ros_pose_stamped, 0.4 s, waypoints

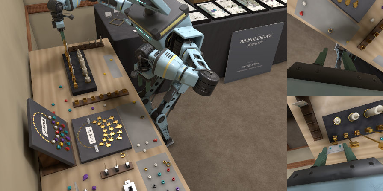R 547 -395 182, -2 1 -100, 19 98 1, 49. L 348 307 182, -1 0 -100, 16 -99 0, 48. Base. Camera 876 1131 1033, -39 -62 -68, -85 52 2
right_pose: {position: {x: 0.5475, y: -0.3953, z: 0.1816}, orientation: {x: -0.094, y: -0.996, z: -0.004, w: 0.011}}
right_gripper: {position: 0.0494}
left_pose: {position: {x: 0.3481, y: 0.3072, z: 0.1823}, orientation: {x: 0.997, y: 0.082, z: -0.004, w: 0.001}}
left_gripper: {position: 0.0476}
base: {forward: 0.0000, left: 0.0000, turn_left: 0.000}

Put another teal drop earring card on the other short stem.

right_pose: {position: {x: 0.5474, y: -0.3955, z: 0.1702}, orientation: {x: -0.094, y: -0.996, z: -0.004, w: 0.011}}
right_gripper: {position: 0.0394}
base: {forward: 0.0000, left: -0.0001, turn_left: 0.000}
